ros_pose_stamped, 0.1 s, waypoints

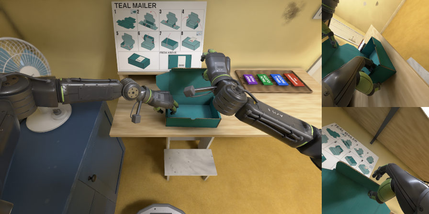R 583 -168 1091, 77 -1 -64, 64 -2 77, 42, tips 15 19 124, 24 76 126, 7 75 125, -10 40 59, -22 41 54. L 519 -25 903, 30 -15 -94, 1 99 -16, 30, tips 14 -25 124, 25 -69 125, 5 -69 125, -10 -42 60, -21 -39 54. Base. Head 0 49. Camera 102 -1 1410, 66 0 -75, 0 -100 0
right_pose: {position: {x: 0.5827, y: -0.1678, z: 1.0913}, orientation: {x: 0.649, y: 0.632, z: 0.300, w: 0.300}}
right_gripper: {position: 0.0416}
right_thumb: {thumb_x: 0.0151, thumb_y: 0.0191, thumb_z: 0.1244}
right_index: {index_x: 0.0243, index_y: 0.0758, index_z: 0.1261}
right_middle: {middle_x: 0.0066, middle_y: 0.0754, middle_z: 0.1254}
right_ring: {ring_x: -0.0100, ring_y: 0.0400, ring_z: 0.0594}
right_little: {little_x: -0.0222, little_y: 0.0413, little_z: 0.0536}
left_pose: {position: {x: 0.5191, y: -0.0253, z: 0.9034}, orientation: {x: -0.010, y: 0.985, z: -0.079, w: 0.150}}
left_gripper: {position: 0.0295}
left_thumb: {thumb_x: 0.0140, thumb_y: -0.0248, thumb_z: 0.1236}
left_index: {index_x: 0.0247, index_y: -0.0693, index_z: 0.1247}
left_middle: {middle_x: 0.0054, middle_y: -0.0694, middle_z: 0.1245}
left_ring: {ring_x: -0.0097, ring_y: -0.0417, ring_z: 0.0599}
left_little: {little_x: -0.0214, little_y: -0.0388, little_z: 0.0540}
base: {forward: 0.0000, left: 0.0000, turn_left: 0.000}
head: {pan: 0.002, tilt: 0.850}

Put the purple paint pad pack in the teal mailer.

right_pose: {position: {x: 0.5811, y: -0.1674, z: 1.0982}, orientation: {x: 0.659, y: 0.646, z: 0.273, w: 0.270}}
right_gripper: {position: 0.0640}
right_thumb: {thumb_x: 0.0151, thumb_y: 0.0070, thumb_z: 0.1249}
right_index: {index_x: 0.0242, index_y: 0.0877, index_z: 0.1250}
right_middle: {middle_x: 0.0066, middle_y: 0.0880, middle_z: 0.1253}
right_ring: {ring_x: -0.0105, ring_y: 0.0402, ring_z: 0.0624}
right_little: {little_x: -0.0213, little_y: 0.0392, little_z: 0.0583}
left_pose: {position: {x: 0.5186, y: -0.0251, z: 0.9060}, orientation: {x: -0.010, y: 0.985, z: -0.080, w: 0.151}}
left_gripper: {position: 0.0308}
left_thumb: {thumb_x: 0.0146, thumb_y: -0.0246, thumb_z: 0.1239}
left_index: {index_x: 0.0241, index_y: -0.0702, index_z: 0.1247}
left_middle: {middle_x: 0.0062, middle_y: -0.0689, middle_z: 0.1247}
left_ring: {ring_x: -0.0097, ring_y: -0.0392, ring_z: 0.0620}
left_little: {little_x: -0.0218, little_y: -0.0391, little_z: 0.0561}
base: {forward: -0.0001, left: -0.0001, turn_left: -0.001}
head: {pan: 0.011, tilt: 0.847}
